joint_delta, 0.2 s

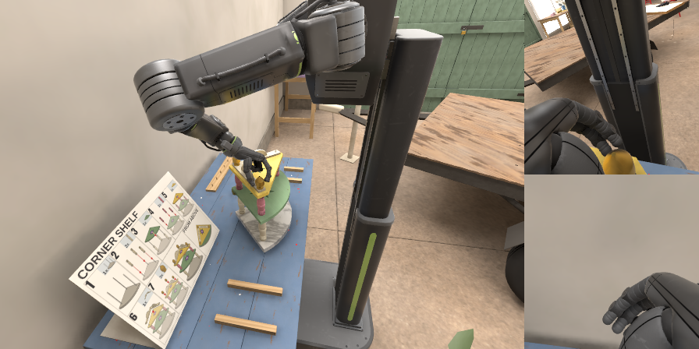R joints 23 111 -50 123 101 -11 38, 421 -381 471, 14 51 -85, 96 -26 0, 30, tips 13 18 104, 17 61 105, 3 60 105, -10 61 102, -24 62 92. L joints 79 33 -123 109 115 -63 -73, 249 123 283, -27 33 -91, 78 63 0, 34, tips 13 -16 105, 20 -62 105, 5 -62 105, -8 -34 55, -18 -33 50. Torso joints 934. Base. Camera 87 742 729, 20 -81 -55, -98 -21 -4

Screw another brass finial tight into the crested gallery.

R500500500500500500500501t500500500i500500500m500499500r500499500l500500500 L499498501499500500501494t500494500i500505500m500505500r500500500l500500500 B500500500
